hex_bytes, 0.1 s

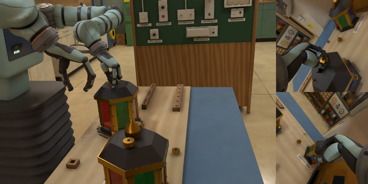R -162 203 610, 0 100 0, 100 0 -6, 28, tips 13 19 104, 18 59 105, 3 59 105. L -113 290 869, 0 100 0, -85 0 53, 5, tips -3 -27 105, 26 -52 106, 6 -38 62. Base. Camera 491, -3 35 94, 100 8 0

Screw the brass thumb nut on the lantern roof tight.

800800800800800800A8E800800800800800800800800800800800800800800800D828368288017D87DB800800800800800800800
